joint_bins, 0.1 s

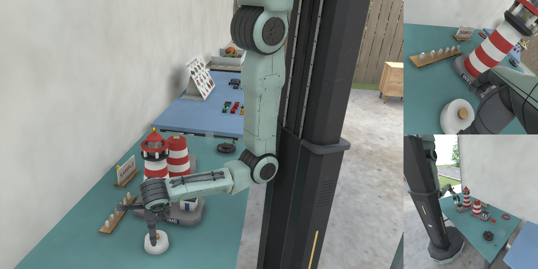R joints -9 -11 107 -35 -109 107, 362 -77 74, 0 0 -100, -27 -96 0, 93, tips 20 0 149, 31 112 150, 8 112 150, -13 49 80. Torso joints 721. Base. Camera 475 758 810, -28 -86 -42, -95 30 1

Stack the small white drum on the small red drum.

128 128 125 129 130 130 206 128 128 128 128 128 128 128 128 128 128 128 128 128 128 128 128
